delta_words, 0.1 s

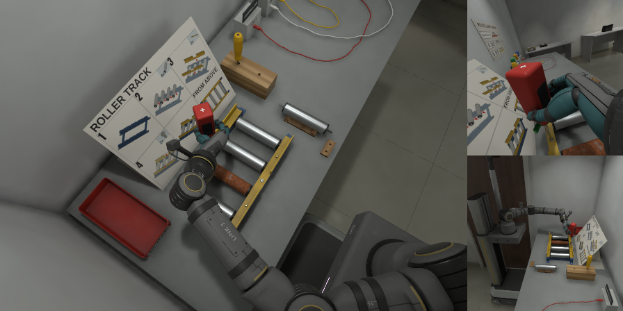R -69 621 312, -36 56 74, 90 2 43, 37, tips 17 12 106, 19 61 106, 4 61 106. Base. Camera 813, 0 94 35, 100 0 0

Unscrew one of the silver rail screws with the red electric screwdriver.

R down 7 tipaway 0 close 15t498518498i498488498m500493498 B500500500
